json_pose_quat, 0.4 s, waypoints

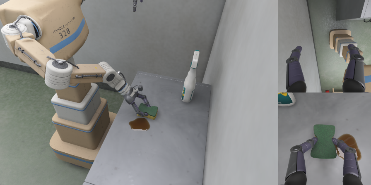R 593 -225 928, 71 0 -71, 0 -100 0, 36, tips 0 -27 146, 0 26 147. L 366 367 1199, 0 0 -100, 0 -100 0, 126, tips 0 75 146, 0 -74 147. Camera 753 -888 1734, -21 68 -71, 96 29 0
{"right": {"position": [0.593, -0.225, 0.928], "rotation": [0.001, 0.924, -0.001, 0.383], "gripper": 0.036, "thumb": [0.000, -0.027, 0.146], "index": [0.000, 0.026, 0.147]}, "left": {"position": [0.366, 0.367, 1.199], "rotation": [0.000, -1.000, 0.000, 0.001], "gripper": 0.126, "thumb": [0.000, 0.075, 0.146], "index": [0.000, -0.074, 0.147]}}

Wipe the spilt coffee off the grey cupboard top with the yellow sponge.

{"right": {"position": [0.594, -0.264, 0.925], "rotation": [0.001, 0.924, 0.000, 0.383], "gripper": 0.022, "thumb": [0.000, -0.022, 0.145], "index": [0.000, 0.019, 0.146]}, "left": {"position": [0.366, 0.368, 1.199], "rotation": [0.000, -1.000, 0.000, 0.000]}}
